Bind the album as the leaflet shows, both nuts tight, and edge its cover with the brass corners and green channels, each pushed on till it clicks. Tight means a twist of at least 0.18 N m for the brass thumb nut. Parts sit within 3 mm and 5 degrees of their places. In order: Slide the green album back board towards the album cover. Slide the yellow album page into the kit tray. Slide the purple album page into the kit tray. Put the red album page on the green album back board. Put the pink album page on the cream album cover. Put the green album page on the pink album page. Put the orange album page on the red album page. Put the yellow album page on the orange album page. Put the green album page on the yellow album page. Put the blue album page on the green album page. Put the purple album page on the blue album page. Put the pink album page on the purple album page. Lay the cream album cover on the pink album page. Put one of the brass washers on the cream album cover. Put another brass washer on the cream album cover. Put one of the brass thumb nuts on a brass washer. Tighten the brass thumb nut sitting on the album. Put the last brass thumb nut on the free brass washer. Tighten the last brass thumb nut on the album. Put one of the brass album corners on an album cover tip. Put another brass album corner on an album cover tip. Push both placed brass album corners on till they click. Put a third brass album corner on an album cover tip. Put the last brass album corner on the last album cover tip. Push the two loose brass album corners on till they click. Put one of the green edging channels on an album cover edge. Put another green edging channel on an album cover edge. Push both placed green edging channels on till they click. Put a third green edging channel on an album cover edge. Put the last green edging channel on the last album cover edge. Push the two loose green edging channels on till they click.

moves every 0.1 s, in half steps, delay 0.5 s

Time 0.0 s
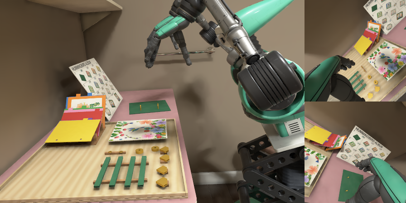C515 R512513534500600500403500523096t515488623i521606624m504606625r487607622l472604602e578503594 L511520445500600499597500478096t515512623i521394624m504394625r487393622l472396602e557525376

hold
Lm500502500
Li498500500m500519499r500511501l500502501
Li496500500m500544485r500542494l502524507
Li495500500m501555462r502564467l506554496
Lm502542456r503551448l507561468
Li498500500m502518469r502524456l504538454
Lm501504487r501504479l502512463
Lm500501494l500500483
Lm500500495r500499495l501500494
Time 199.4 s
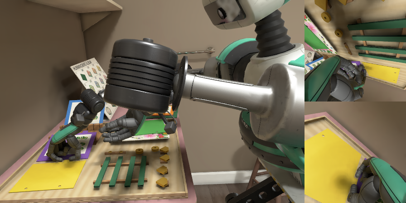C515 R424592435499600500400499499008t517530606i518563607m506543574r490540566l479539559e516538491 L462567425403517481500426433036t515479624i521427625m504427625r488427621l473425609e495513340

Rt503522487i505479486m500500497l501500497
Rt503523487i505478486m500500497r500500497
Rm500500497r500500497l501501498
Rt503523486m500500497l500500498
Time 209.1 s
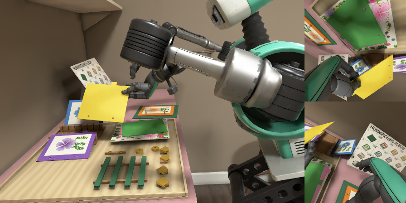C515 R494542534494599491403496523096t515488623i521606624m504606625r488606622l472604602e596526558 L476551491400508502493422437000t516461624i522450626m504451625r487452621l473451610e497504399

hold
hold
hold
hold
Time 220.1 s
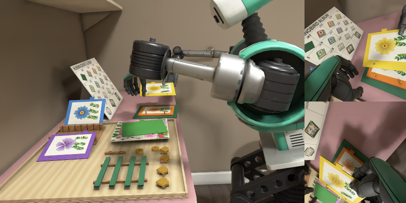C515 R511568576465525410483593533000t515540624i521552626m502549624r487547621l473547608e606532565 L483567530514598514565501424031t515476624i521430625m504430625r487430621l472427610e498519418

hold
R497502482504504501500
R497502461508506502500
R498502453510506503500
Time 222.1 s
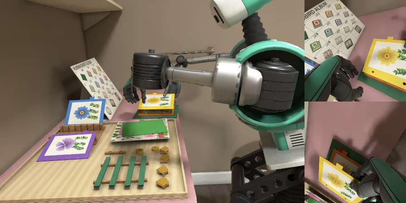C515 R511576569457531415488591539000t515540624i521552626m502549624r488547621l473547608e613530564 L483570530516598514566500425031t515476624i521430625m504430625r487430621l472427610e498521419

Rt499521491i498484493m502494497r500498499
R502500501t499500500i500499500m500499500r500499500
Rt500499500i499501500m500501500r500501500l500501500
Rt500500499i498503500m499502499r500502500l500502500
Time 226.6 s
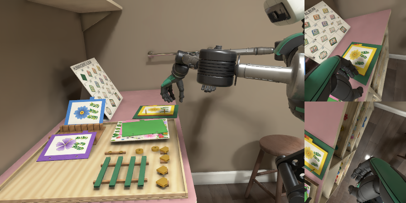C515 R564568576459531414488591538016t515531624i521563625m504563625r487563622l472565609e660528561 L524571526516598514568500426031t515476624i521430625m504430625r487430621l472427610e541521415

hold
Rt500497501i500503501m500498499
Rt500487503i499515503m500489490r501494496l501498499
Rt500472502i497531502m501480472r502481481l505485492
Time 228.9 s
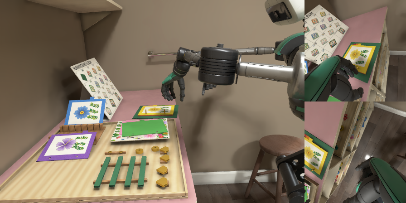C515 R564568576459531414488592538053t515500625i515593627m506544574r490540566l479539560e660528561 L525569524510599506563499422036t515479624i521428625m504427625r487427621l472426610e542521415

R451490455522474511500t501510498i501490496 L502490480475522519500
R448490452524472512500t500502499i500498498 L502492480475522519500e506492506
R448490452524472512500t500509497i501491496m500500497r500500498l500500498 L503496478476522522500e502500507
R448488452523472514500t500499500i500497500m500499500r501500500l501500500 L504496480476522522500
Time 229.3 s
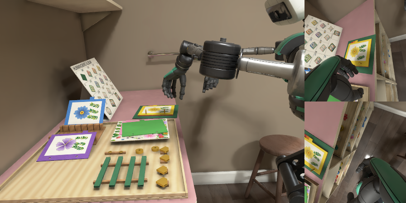C515 R564568576461531414486591539031t516515609i516580612m506544574r490540566l479539560e659528561 L524565519491599486548492413037t515479624i521427625m504427625r487427621l472425610e544516418

R448488452523472514500t500500501m500500501r500500501 L504496480475522519500e503500503
R450488453524472512500t500497501r500500501l500500501 L505500478475522519500e501506504
R449488450524472512500t501508497i502491497m500500498r499500498l500500499 L503502478477522520500e498504499
R449488450523472514500t500501500i500499500m500500499r499500500l499500500 L503504478476522522500e498506499
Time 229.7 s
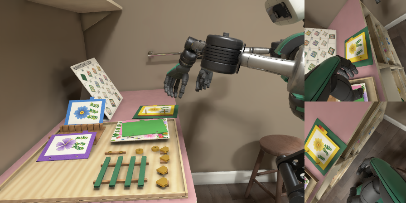C515 R553566566475544414470581550019t516524606i517572606m506544574r490540566l479539559e653530562 L524564514473592471536482408037t515479624i521427625m504427625r487427621l472425610e545514419

R450490451523472514500t501504499i501496499m500500499r500500499l500500499 L503506478474522521500e498508499
R450490453524472512500t500497502i499505502m500500501r500500501l500500501 L505506478474522521500e498508499
R450494451524472512500m500500501 L503508476475520519500e495514496
R449492450521472513500t500497501 L501508475477520520500e495512496
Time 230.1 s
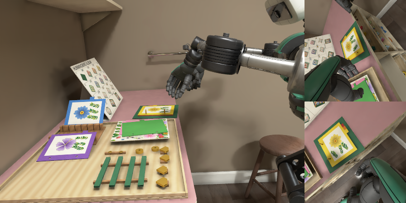C515 R544564557487555418454571554017t517524606i517569608m506544575r490540566l479539560e647531563 L524563510456582463525472407037t515479624i521427625m504427625r487427621l472425610e545514420

R449496448521472513500 L501510475477522520500e493520496
R451496449524472512500 L503510476474522521500e494520494
R453500450524472512500 L503512476474522521500e492526493
R450500451523472514500 L501512477474522521500e491530489
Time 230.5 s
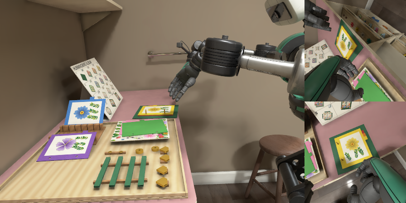C515 R532563546500570428435554553014t517527606i517568608m506543574r490540566l478539560e633532564 L524564504436564458515457411037t515479624i521427625m504427625r487427621l472425610e544516419

R450502451523472514500 L501514477475522519500e491528489
R451504449523472514500 L501512475477520520500e492526487
R453508450524472512500 L502514473477520520500e492522485
R451508449523472514500 L501512475477520520500
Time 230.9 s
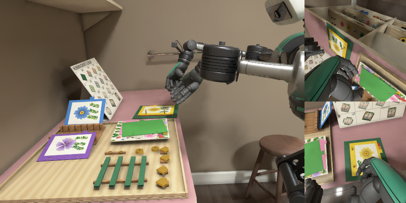C515 R522563536507581442420540546016t517525607i517569608m506543574r490540566l478539560e622533562 L523565499420545460509443418037t515479624i521427625m504427625r487427621l472425610e543521418

R453510450523472514500 L502510482483516515500
R453514450523472514500
R453514450523472514500e452496472 L501500498497500501500
R453518450523474514500e455496471
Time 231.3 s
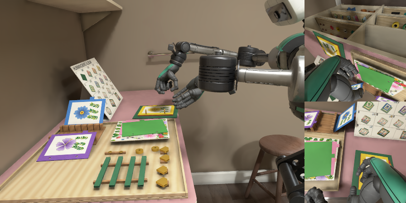C515 R511564526510591459409525533016t517525607i517569608m506543574r490540566l478539560e610533558 L523567494409526468506431428037t515479624i521427625m504427625r487427621l472425610e541527415

R453518450523474514500e455500469
R453522450523472514500e456504467
R458520453522474511500
R466516462518478510500
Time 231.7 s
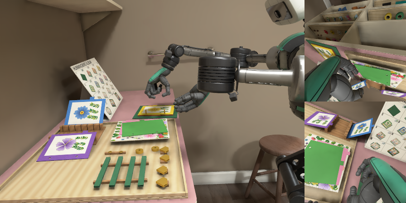C515 R502567517509596475403513518016t517525607i517569608m506543574r490540566l478539560e602533554 L523568492405517473506426433037t515479624i521427625m504427625r487427621l472425610e540526413

R478510476510486507500
R493504489
hold
hold
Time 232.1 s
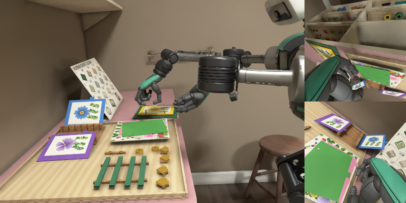C515 R491571507503600493400503499016t517525607i517569608m506543574r490540566l478539560e592533547 L523568492406517472506426433037t515479624i521427625m504427625r487427621l472425610e540526414

R497504503
R485528514
R476552524500498500500
R480560523
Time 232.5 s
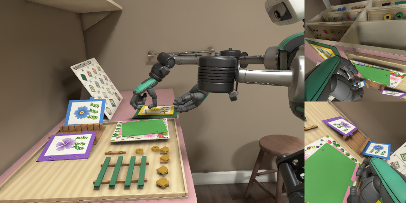C515 R487573503500600500400500491016t517525607i517569608m506543574r490540566l478539560e588534543 L523568492406517472506426433037t515479624i521427625m504427625r487427621l472425610e540526414

R488550511
R497534503
R500520500
hold
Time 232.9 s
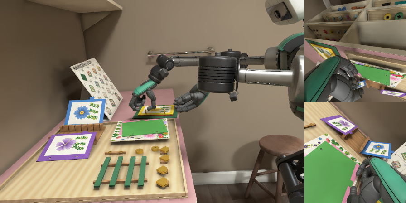C515 R484579505500600500400500490016t517525607i517569608m506543574r490540566l478539560e587536542 L523568492406517472506426433037t515479624i521427625m504427625r487427621l472425610e540526414

R500504500
hold
hold
hold
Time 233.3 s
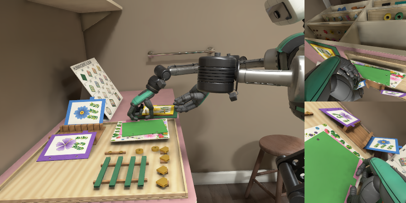C515 R483587507500600500401500490016t517525607i517569608m506543574r490540566l478539560e587540541 L523568492406517472506426433037t515479624i521427625m504427625r487427621l472425610e540526414

Rt500503500i500498501
Rt500505500i500495501
Ri500495500
Rt500503500i500495500
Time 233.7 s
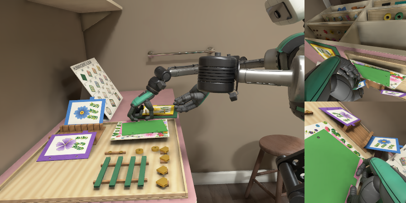C515 R483587507500600500400500490016t517525607i517569607m506543574r490540566l478539560e587540541 L523568492406517472506426433037t515479624i521427625m504427625r487427621l472425610e540526414

Rt500502500i500495500
Ri500495500
Rt500502500i500495500
Rt501502498i501496498l501500499
Rt501512493i502489493m500500498r500501498l501500498
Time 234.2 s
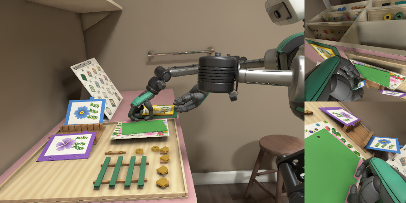C515 R483588507500600500400500490009t517529607i518564608m506543574r490540566l478539560e587540541 L523568492406517472506426433037t515479624i521427625m504427625r487427621l472425610e540526414

Rt502520488i504482487m500500497r500500497l501500497
Rt503522487i505479486m500500497
Rt502524486i505477485m500500497r500500497l501500497
Rm500500497r500500497
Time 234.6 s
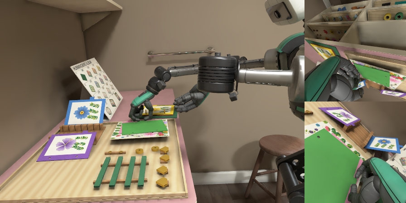C515 R483587507500600500400500490007t517530607i518561608m506543574r490540566l478539560e587540541 L523568492406517472506426433037t515479624i521427625m504427625r487427621l472425610e540526414

Rm500500497l501501498
Rm500500497r500500497l500500498
R502498501502500501500 L500500500
R501486498510500501500t502524485m500500497r500501497l500500498 L494502500
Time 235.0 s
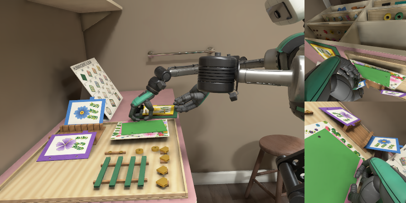C515 R483588507500600500400500490006t518531607i518561608m506544571r490540563l479539557e587540541 L523568492406517472506426433037t515479624i521427625m504427625r487427621l472425610e540526414

R501472498520500502500e493474496 L487502500
R500460494529498503500e488466492 L485502500
R501454490532498504500t502524484m500501498r500501498l500501499e485466487 L488502498
R502454488534500504500e484468484 L488504498
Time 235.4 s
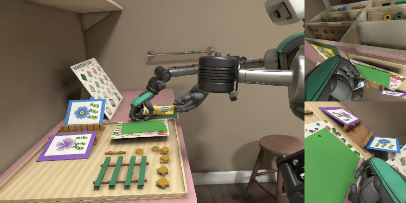C515 R483588507500600500400500490006t518531607i518561609m506544568r490540560l479540555e587540541 L523568492406517472506426433037t515479624i521427625m504427625r487427621l472425610e540526414

R502452488534500504500 L485502500
R503456484535500503500m500501499r499502499l500501499 L485504500
R502454482535500503500 L485502500
R503458478535500503500 L485504500500498500500
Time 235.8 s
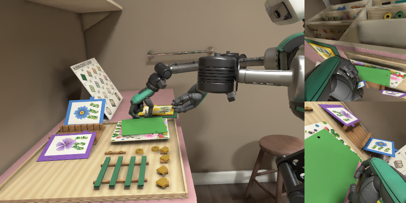C515 R483582507499599513401500490006t518531608i518561609m506544565r490541558l479540553e585536540 L521569492406517472506426433037t515479624i521427625m504427625r487427621l472425610e540526413

R501458475534500504500 L487504500
R502460473534500504500 L487504500
R503464476532500504500 L487502500
R503478484520500502500 L492500500
